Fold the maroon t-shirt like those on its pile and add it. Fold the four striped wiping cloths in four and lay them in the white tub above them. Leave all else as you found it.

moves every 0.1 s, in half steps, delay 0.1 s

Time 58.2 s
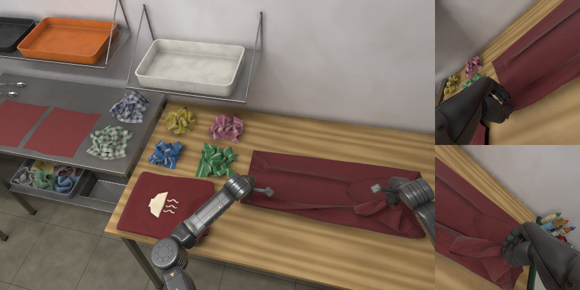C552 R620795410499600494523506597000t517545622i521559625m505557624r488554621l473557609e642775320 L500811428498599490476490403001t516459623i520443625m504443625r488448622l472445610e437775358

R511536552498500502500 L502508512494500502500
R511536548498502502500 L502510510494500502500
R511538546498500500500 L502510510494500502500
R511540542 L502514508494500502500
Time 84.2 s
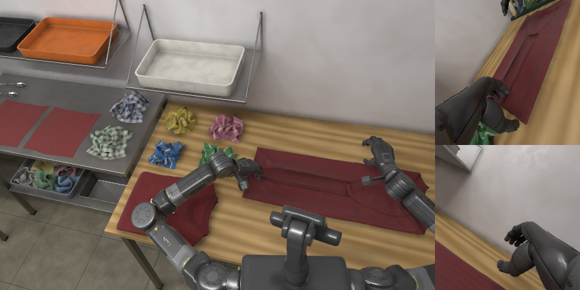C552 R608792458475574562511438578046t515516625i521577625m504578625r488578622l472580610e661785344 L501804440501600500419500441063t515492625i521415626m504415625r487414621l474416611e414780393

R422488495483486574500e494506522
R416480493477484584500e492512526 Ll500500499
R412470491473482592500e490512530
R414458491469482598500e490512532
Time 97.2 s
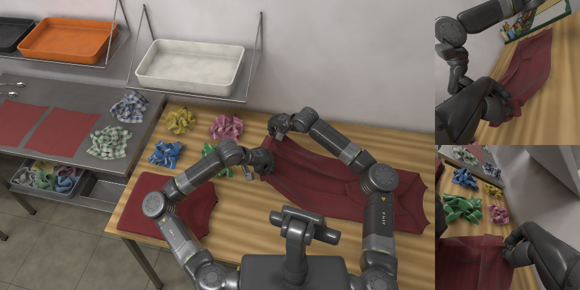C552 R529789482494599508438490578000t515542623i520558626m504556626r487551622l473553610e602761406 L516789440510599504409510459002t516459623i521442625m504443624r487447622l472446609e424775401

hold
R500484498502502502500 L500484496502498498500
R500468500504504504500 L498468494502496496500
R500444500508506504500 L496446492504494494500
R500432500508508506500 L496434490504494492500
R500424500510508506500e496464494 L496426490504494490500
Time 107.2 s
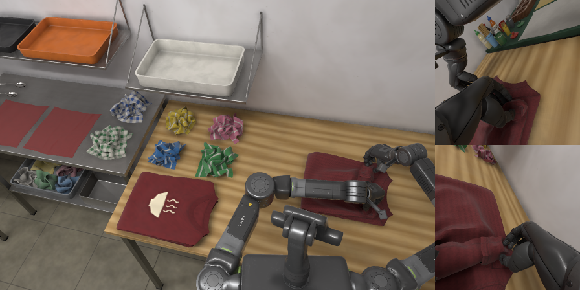C552 R622816458498600503452497588022t515528624i521565625m504565625r487566622l472568610e656776362 L610816415503600502417504444022t515471624i521435626m504435625r488434622l473432609e508766406

R498494498t500496500i500504500m500504500r500504500l500504500 L496494498t500504500i500495500m500496500r500496500l500496500
R500490498500502500500t500497500m500503500r500502500l500503500 L494490498t500503500i500498500m500498500r500498500l500498500
R504472496500506500500t500495500i500505500m500505500r500504500l500505500 L490474502t500505500i500495500m500495500r500495500l500495500
R508452492500510500500t500497500i500502500m500502500l500502500e504480494 L484452506t500503500i500498500m500498500r500498500l500498500
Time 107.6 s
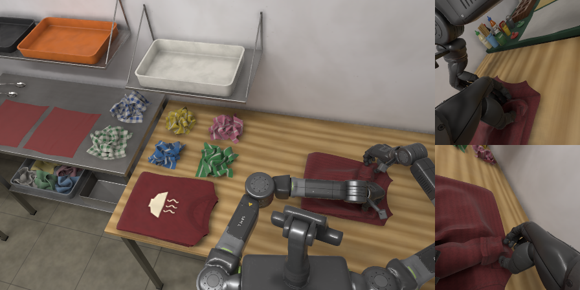C552 R622815458498600503453497588030t515525624i521569625m504569625r487570622l472572610e656776361 L609815415503600502417504444029t515475624i521431626m504431625r488430622l473429609e507765407

R514432488500512500500t500495500i500504500m500504500r500505500l500504499 L474432512t500505500i500495500m500495500r500495500l500495500
R518426484500514500500t500497500r500503500 L466426518t500502500i500498500m500498500r500498500l500498500e476458506
R518440482500518500500t500496500i500504500m500504500r500503500l500504500 L458440525500502502500t500504500i500496500m500496500r500496500l500496500e466464508
R514462478500524500500 L454462529500504502500i500498500m500498500r500498500e462480511
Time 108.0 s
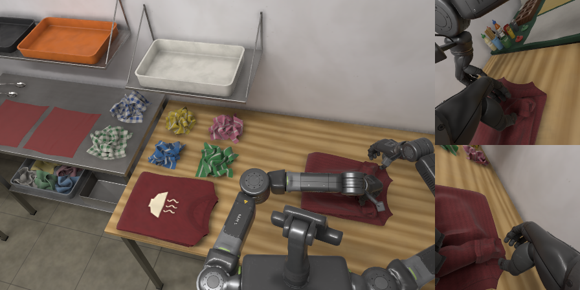C552 R626802456498600503461496592039t514520624i521574625m504574625r487574622l472576609e657771359 L604802418503600502417504444038t515479624i521427626m504427625r488426622l473424609e501758408

R510480468498530500500m500502500r500502499l500502500 L445482539498506502500t500503500i500497500m500497500r500497500l500497500
R507486458498534500500t501498500i500502500m500502500r500502499l500502500 L437488549498508502500l500498500
R503488448496536498500 L431490557498508502500t501502500e440492517
R501490444496536498500t500498500m500502500r500502500 L433490561500508502500i500499500m500498500r500498500l500498500e444484511
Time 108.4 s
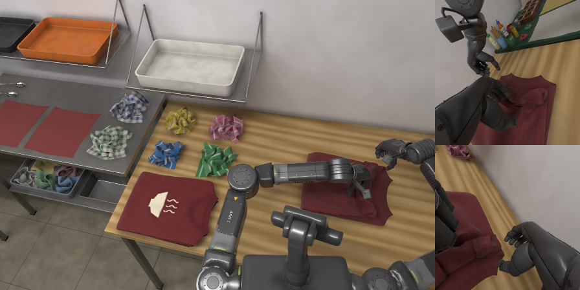C552 R628799449499600502481497598044t515518624i521576625m504576625r487577621l472579609e660770352 L593799426502600501415502448044t514482624i521424626m504424625r488423622l473421609e490757412

R497492440496536500500m500501500 L439490563500508502500i500499500r500499500e454494509
R495492442498536500500t500499500 L449494557498508502500t500501500e468512510
R489498446498536500500 L461498551498510502500e480518508
R485498452498536500500 L471500550500510502500e490516504
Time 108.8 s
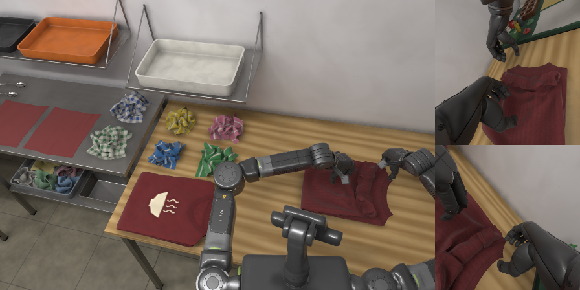C552 R628798438500600501506499600046t515516624i521577625m504578625r487578621l472580609e662770345 L582798438500600500412500452046t515484624i521423626m504422625r488422622l473420609e482758414

R481496454500536500500 L477498546500512500500
R477498454500536500500 L477498544500510500500
R471500454498536500500 L479500542500510500500
R467500454498536500500 L483500542500512500500
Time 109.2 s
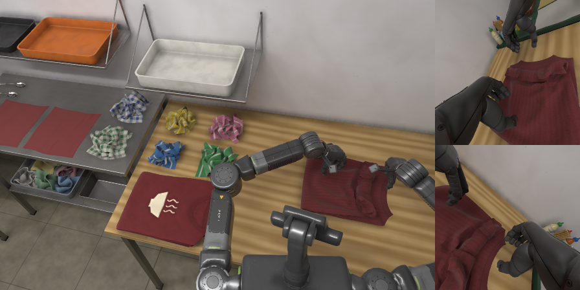C552 R624798429500600501530499595046t515516624i521577625m504578625r487578621l472580609e662769343 L577798447500600500409500459047t515484624i521423626m504422625r488422622l473420609e481761414

R463500453498536500500 L489502540500512500500e516504498
R463502455500534500500 L493502538500512500500e522496496
R467502464500530500500 L498500532502508500500e520496494
R474502472500522500500 L500500522502506498500e522504498
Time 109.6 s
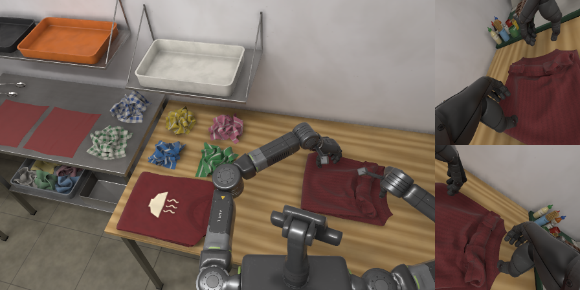C552 R618798420500600501552499585046t515516624i521577625m504578625r487578621l472580609e661769347 L576799456500600500406500467047t515484624i521423626m504422625r488422622l473420609e484761414

R482500484498512500500 L500500510
hold
L498498498500500500500
hold
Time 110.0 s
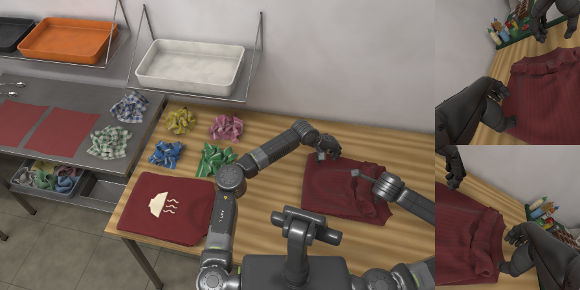C552 R615799417500600500559500581046t515516624i521577625m504578625r487578621l472580609e661768349 L576799458500600500405500468047t515484624i521423626m504422625r488422622l473420609e485762414

hold
hold
R496496500 L494498500 B500500499
R494496502 L492498500 B500500497
R492496506500498500500 L488498502500498500500 B500500496
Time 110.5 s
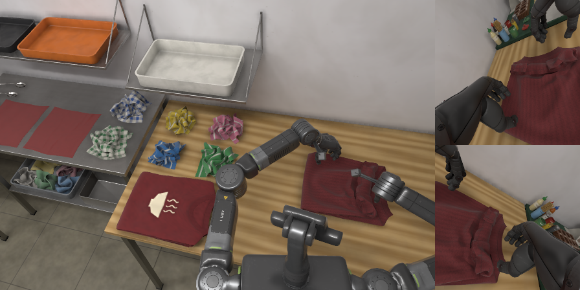C552 R615799417500600500559500581046t515516624i521577625m504578625r487578621l472580609e661768349 L576799458500600500405500469047t515484624i521423626m504422625r488422622l473420609e485762414

R490498508 L486496502 B500500495
R486498508500496500500 L482496506500496500500 B499500494
R484498510 L480496506 B499500492
R484496512502496500500 L478498506500496500500 B499500490
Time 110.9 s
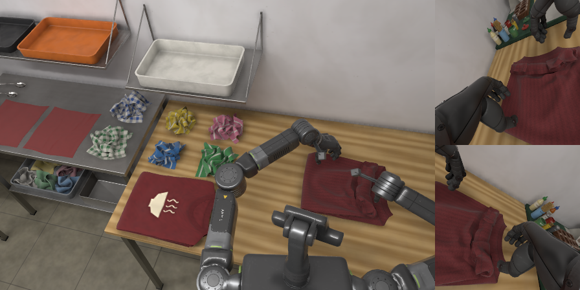C552 R615799418500600500558500581046t515516624i521577625m504578625r487578621l472580609e661768349 L576799458500600500405500469047t515484624i521423626m504422625r488422622l473420609e485762415

R482498514502496500500 L476498506500496500500 B499499489
R480498516500494500500 L472498510500494500500 B499499489
R478498518500494500500 L468496512500494500500 B499500488
R474498520500494500500 L466498512500494500500 B499500486
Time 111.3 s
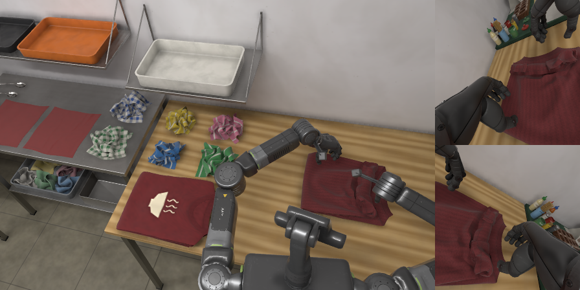C552 R616799417500600500558500581046t515516624i521577625m504578625r487578621l472580609e661768348 L576799458500600500405500469047t515484624i521423626m504422625r488422622l473420609e484762416

R472498522500494500500 L462498511500494500500 B499500485
R470496522500492500500 L462498511502494500500 B499500484
R470496524500492500500 L460496513500492500500e468494504 B499499483
R468496526500492500500e488490534 L456496515500492500500e468496504 B499499482
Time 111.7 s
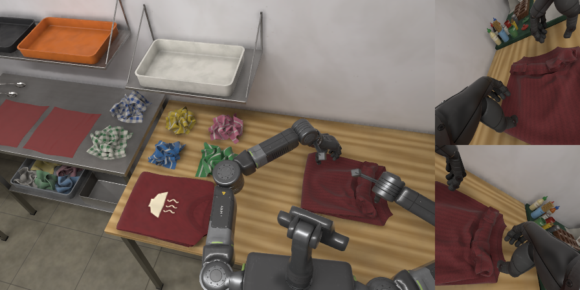C552 R615799417500600500558500581046t515516624i521577625m504578625r487578621l472580609e660767348 L576799458500600500405500469047t515484624i521423626m504422625r488422622l473420609e483762419

R468498528502492500500 L456496515500492500500e466496504 B499500481
R464496529502492500500 L452498517500492500500e462496501 B498500479
R462498529500492500500 L450498517500490500500e464502503 B498499479
R464496529500490500500 L450496517500490500500e464504503 B498499479
